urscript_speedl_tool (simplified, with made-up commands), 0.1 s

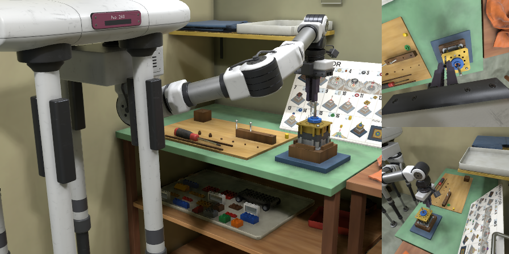R 373 332 1506, 0 100 1, 70 1 -72, 8. Base. Camera 1309, -1 27 96, 100 2 0

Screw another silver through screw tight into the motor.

speedl(in_tool([0.000, 0.003, 0.024, 0.00, 0.00, 0.00]), a=5)
rq_move(255)
set_base([0.000, 0.000, 0.00])
